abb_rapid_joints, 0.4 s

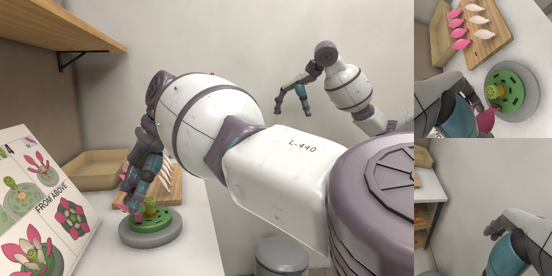R joints 67 20 -25 123 21 -115 35, 684 -113 1021, 0 0 -100, 100 0 0, 119, tips 21 -14 152, 30 130 154, 6 130 155. L joints 35 65 -1 106 41 -86 -11, 610 650 895, -23 55 -80, -92 14 36, 26, tips 22 -27 153, 22 -90 154, 9 -56 79. Torso joints 438. Base. Camera 110 858 1151, 74 -64 -21, -66 -75 -2
T_ROB_R: MoveAbsJ [66.8,20.1,-25.2,123.0,21.3,-115.2,35.1], vmax, fine, tool0;
T_ROB_R: g_MoveTo 119.0;
T_ROB_R: Set_thumb [21.3,-13.6,151.9];
T_ROB_R: Set_index [29.9,129.6,153.6];
T_ROB_R: Set_middle [5.8,130.3,154.5];
T_ROB_L: MoveAbsJ [34.5,64.9,-1.2,105.8,41.4,-86.1,-10.8], vmax, fine, tool0;
T_ROB_L: g_MoveTo 26.1;
T_ROB_L: Set_thumb [21.9,-26.7,153.0];
T_ROB_L: Set_index [22.4,-90.3,154.3];
T_ROB_L: Set_middle [8.9,-56.2,78.6];
Set_torso [438.5];
Set_base [0.0,0.0,0.0];

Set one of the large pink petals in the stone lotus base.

T_ROB_R: Set_thumb [21.2,-13.5,151.9];
T_ROB_L: MoveAbsJ [34.3,64.7,-1.3,105.7,41.2,-85.7,-10.7], vmax, fine, tool0;
T_ROB_L: g_MoveTo 10.7;
T_ROB_L: Set_thumb [23.3,-37.7,151.0];
T_ROB_L: Set_index [23.6,-80.4,152.7];
T_ROB_L: Set_middle [9.0,-56.3,78.6];
Set_base [0.1,-0.1,0.0];
